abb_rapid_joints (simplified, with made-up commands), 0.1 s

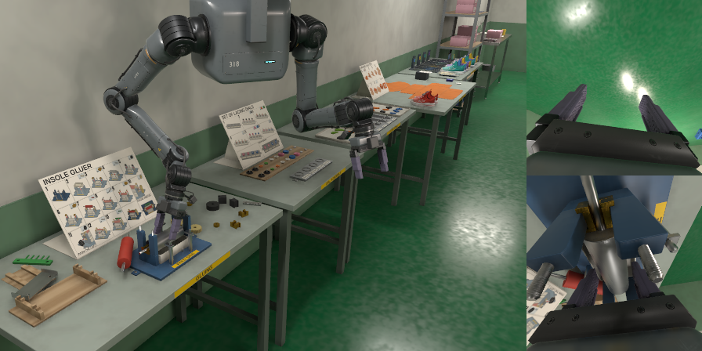R joints -46 30 -30 105 44 -48 66, 104 -344 84, 22 -36 -91, 86 51 0, 60. L joints -11 6 0 126 1 -95 -1, 417 279 328, 34 8 -94, 2 100 9, 94. Torso joints 715. Base. Camera 1536 -730 908, -81 44 -38, 46 89 2
T_ROB_R: MoveAbsJ [-45.8,29.6,-29.6,105.1,44.2,-48.1,65.7], v10, fine, tool0;
T_ROB_R: g_MoveTo 60.1;
T_ROB_L: MoveAbsJ [-11.3,5.6,0.0,126.1,0.7,-94.6,-0.6], v10, fine, tool0;
T_ROB_L: g_MoveTo 94.0;
Set_torso [714.9];
Set_base [0.0,0.0,0.0];

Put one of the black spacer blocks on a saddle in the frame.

T_ROB_R: MoveAbsJ [-48.9,31.7,-29.7,113.2,50.3,-51.5,60.0], v400, fine, tool0;
Set_base [0.0,0.1,0.0];
